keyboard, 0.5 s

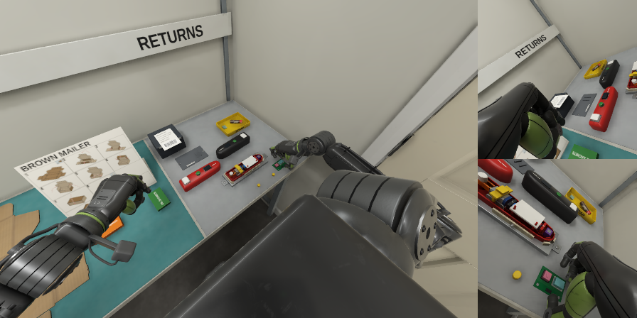R 178 579 438, -1 100 -1, -63 0 77, 30, tips 16 15 108, 16 79 108, 7 43 74, -9 40 66, -21 39 59. L -252 413 215, 6 88 48, -8 48 -87, 0, tips 21 -44 80, 17 -47 124, 6 -44 74, -10 -40 66, -22 -38 60. Base. Head -39 52. Camera 593, 0 78 62, 100 0 0

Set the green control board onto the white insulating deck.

R> f19
